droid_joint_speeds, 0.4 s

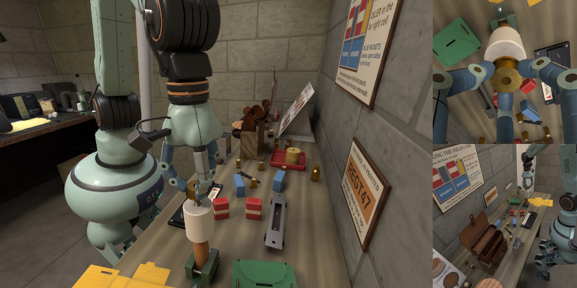R joints 31 5 112 6 55 -166, 342 -209 225, 0 0 -100, -67 74 0, 27, tips 0 -20 146, 19 11 146, -19 11 146. Torso joints 246. Base. Camera 482 -467 430, -33 86 -40, 94 35 -3

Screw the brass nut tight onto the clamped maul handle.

[0.01, 0.05, 0.04, 0.01, -0.09, -0.02, 0.91, 0.000, 0.000, 0.000, 0.000, 0.000, 0.000, 0.000, 0.000, 0.000, 0.000, 0.000, 0.000, 0.000]
